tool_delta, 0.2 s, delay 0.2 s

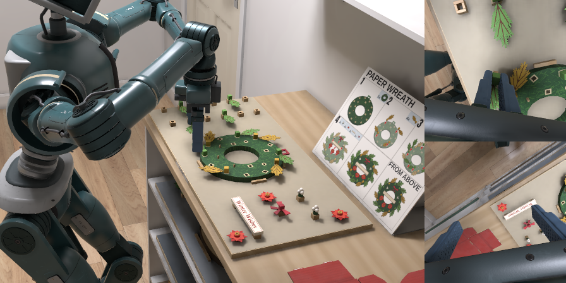R -10 628 1135, 0 100 0, 0 0 100, 110. L -28 852 1611, -1 100 4, 99 2 -11, 12. Base. Camera 1778, 2 50 87, 100 -3 0

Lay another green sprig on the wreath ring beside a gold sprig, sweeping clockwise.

R500500500500500500500 L421572497499499549499 B500500500
